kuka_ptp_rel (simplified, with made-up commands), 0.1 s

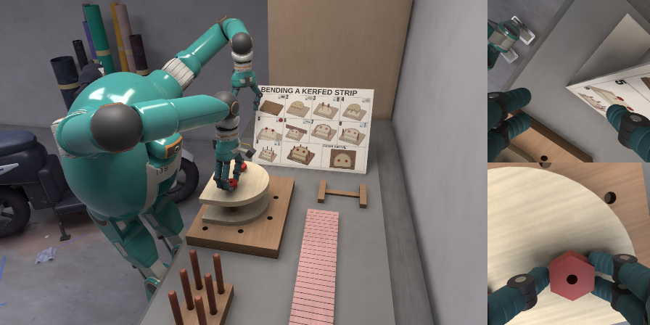R joints 125 54 -92 112 -71 76 -5, 414 -64 164, 0 0 -100, -8 -100 0, 30, tips 0 -23 145, 12 24 146, -12 23 146. L joints 150 105 -111 139 -64 89 105, 299 291 225, 0 1 -100, 69 72 0, 62, tips 0 40 146, 12 -39 147, -12 -39 147. Torso joints 441. Base. Camera 815 -774 739, -38 76 -53, 91 42 -6

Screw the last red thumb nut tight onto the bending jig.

R: PTP_REL {A1 0.50, A2 0.37, A3 -0.72, A4 0.35, A5 -0.15, A6 -0.84, A7 9.30}
R: GRIP(14.6)
L: GRIP(61.9)
